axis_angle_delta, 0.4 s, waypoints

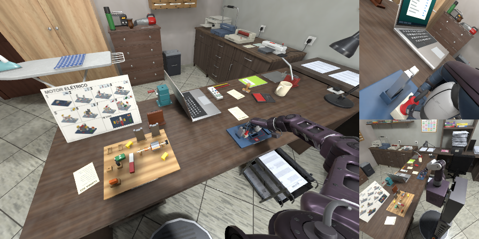R 481 -487 62, 12 15 -98, 90 41 17, 2, tips 14 30 105, 14 51 105, 5 38 53, -9 36 47, -18 36 42. Base. Head -13 46. Camera 129 -21 613, 68 -15 -72, -22 -98 0

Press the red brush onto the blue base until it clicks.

position: 0.1 0.1 -0.3; rotation: 0.70 -0.70 0.13 0.1; gripper: 0.0; thumb: 0.3 2.8 -1.4; index: 0.5 -2.8 -1.4; middle: 0.0 0.0 0.1; ring: 0.0 0.0 0.0; little: 0.0 -0.1 0.1
base: 0.0 0.0 0.0
